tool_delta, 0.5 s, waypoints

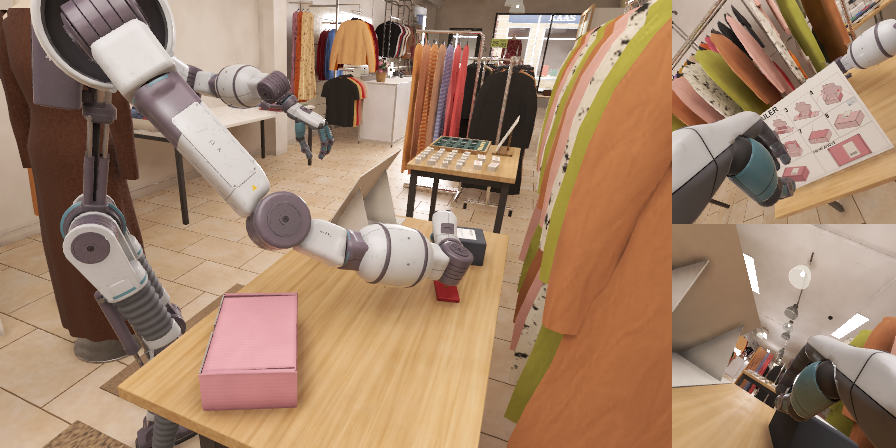R 327 499 1156, 16 56 81, 11 -83 55, 0, tips 21 48 153, 30 67 154, 6 70 154. L -58 324 1399, 16 99 7, -96 14 25, 22, tips 22 -37 153, 30 -80 155, 5 -79 155. Base. Camera 581, 1 38 92, 100 -4 0

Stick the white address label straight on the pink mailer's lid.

R500510494500500500500t500502499i500498500m500499499 L500500500500500500501t500500500i500500499m500499500 B500500500
